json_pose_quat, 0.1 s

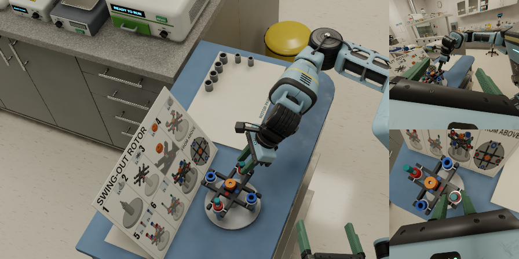R 583 -182 1042, 52 6 -85, 12 -99 0, 32. L 425 116 1226, 6 -100 -7, -93 -3 -37, 110. Base. Camera 616 591 2296, 7 -59 -81, -99 4 -11
{"right": {"position": [0.583, -0.182, 1.042], "rotation": [0.018, -0.960, -0.056, -0.272], "gripper": 0.032}, "left": {"position": [0.425, 0.116, 1.226], "rotation": [0.364, 0.427, -0.594, 0.577], "gripper": 0.110}, "base": [0.000, 0.000, 0.000]}

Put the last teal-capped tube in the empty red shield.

{}
